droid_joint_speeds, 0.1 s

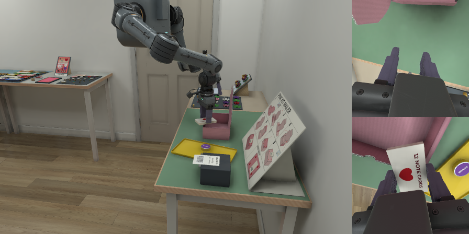R joints 69 29 -99 95 -73 -20 108, 418 -126 102, 0 0 -100, 73 -68 0, 55. L joints 1 25 -49 124 66 -92 -94, 379 155 151, 35 -3 -94, -93 -15 -35, 40. Torso joints 649. Base. Camera 846 -1294 605, -42 83 -37, 89 45 -1

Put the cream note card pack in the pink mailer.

[0.10, -0.54, -0.13, -0.31, 0.01, 0.09, 1.01, 0.45, 0.02, 0.02, -0.02, 0.01, 0.00, -0.02, 0.03, 0.58, -0.006, 0.000, 0.000, 0.00]
